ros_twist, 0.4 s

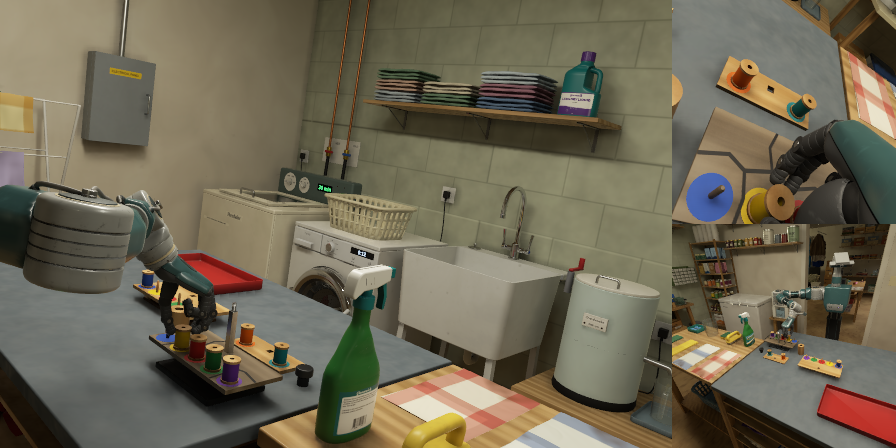R 499 -235 86, 0 0 -100, 96 -27 0, 26, tips 15 26 124, 23 67 125, 6 67 126, -10 40 66, -21 39 60. Base. Camera -45 -1072 454, 72 68 -15, 69 -71 15

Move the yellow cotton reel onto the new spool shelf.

twist: {linear: {x: 0.000, y: 0.000, z: 0.030}, angular: {x: 0.00, y: 0.00, z: 0.00}}
gripper: {position: 0.006}
thumb: {thumb_x: 0.003, thumb_y: 0.023, thumb_z: -0.005}
index: {index_x: -0.001, index_y: -0.014, index_z: -0.002}
middle: {middle_x: 0.001, middle_y: -0.016, middle_z: -0.004}
ring: {ring_x: 0.000, ring_y: 0.000, ring_z: -0.011}
little: {little_x: 0.001, little_y: 0.002, little_z: -0.010}
cmd_vel: {linear: {x: 0.000, y: 0.000}, angular: {z: 0.000}}
